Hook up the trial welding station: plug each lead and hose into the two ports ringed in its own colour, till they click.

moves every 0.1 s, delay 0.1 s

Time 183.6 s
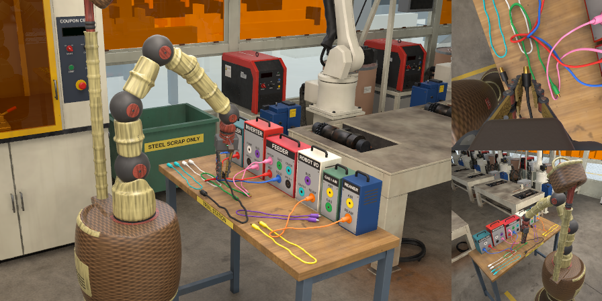C520 R499719781492598517597504524020e440581724

R525484492500519499500
R525485492500519499500
R525486492499519499500
R525488492499519499500
R526490492500519499500
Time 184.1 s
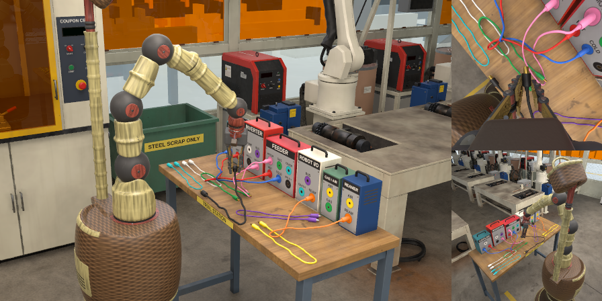C520 R511711777499598518599503490020e440580722

R526493492500520499500
R526495492500520499500
R525499492499519500500
R525502492500519499500
R524506492500519499500
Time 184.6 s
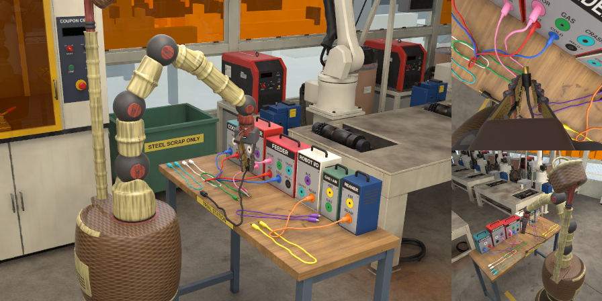C520 R525709774506598516590502457020e444580722

R523509492500519499500
R523513493499519499500
R523517494499519499500
R524520497499518499500
R524522499500516499500
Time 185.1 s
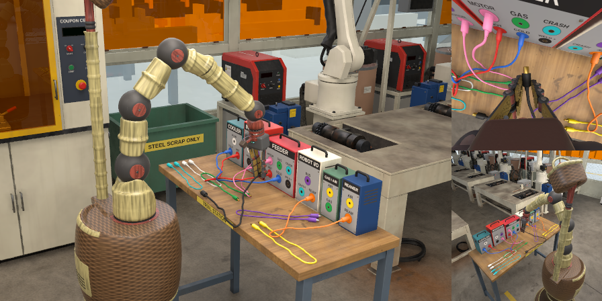C520 R537715771512599512571501429020e453584725

R524522501500513500500
R522520503500510500500
R520516506500506499500
R517512507500504499500
R513506506
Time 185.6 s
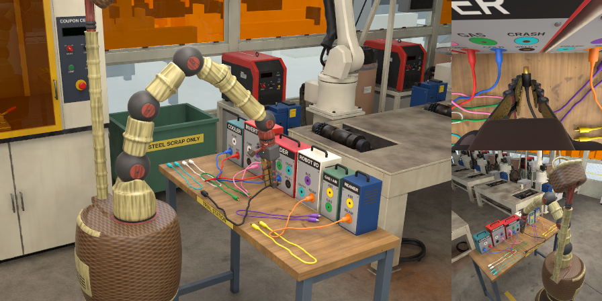C520 R549727772514599509554500416020e466591731

R509502505
R506499503
R503498502
hold
hold
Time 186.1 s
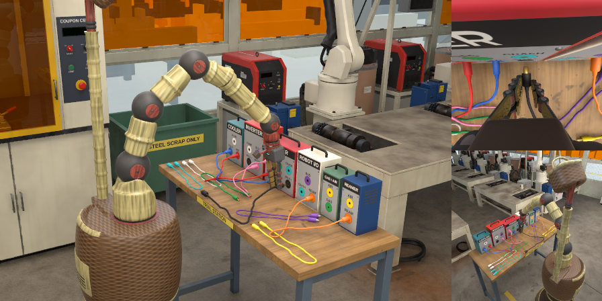C520 R554729775514599509553500415020e470594733

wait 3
R503498501
R506498503
R507498504
R506499504
R506498503
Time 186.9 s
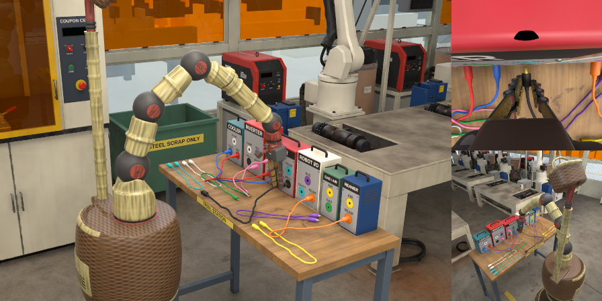C520 R557729776514599509553500415020e472595734

R505497503
R503498501
hold
R501498500
hold
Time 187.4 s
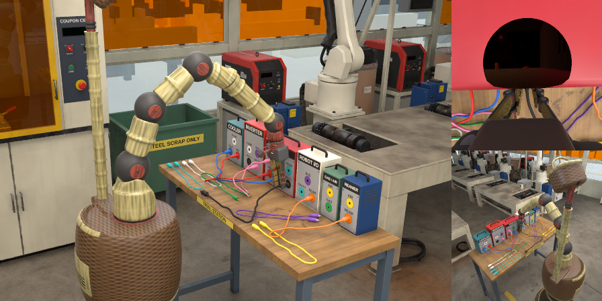C520 R558729777514599509553500415020e473596735

R502497500
R506497503501500498500
R511496505502500497500
R513494507502500497500
R515493508502500496500
R514492507
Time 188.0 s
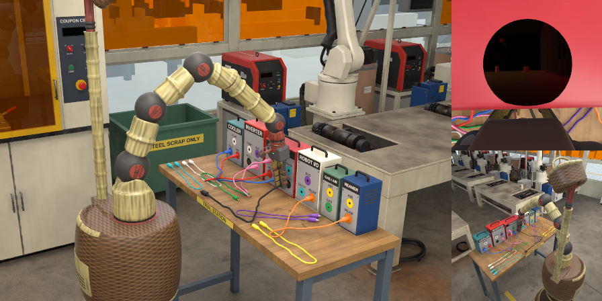C520 R560729778515598509553500415020e475597735

R514491507
hold
R514490507
hold
hold
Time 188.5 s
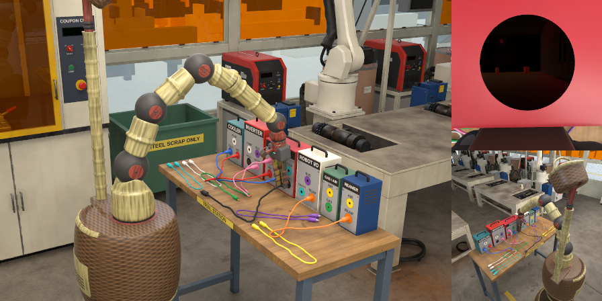C520 R561729779514599509553500415020e476599736

R505495502502501497500
R496498497501501499513
R495499496
hold
R495499497500501500500
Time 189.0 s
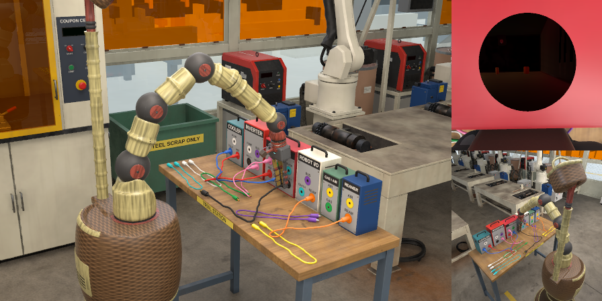C520 R561729779514599509553500415020e475597736

hold
hold
hold
hold
hold
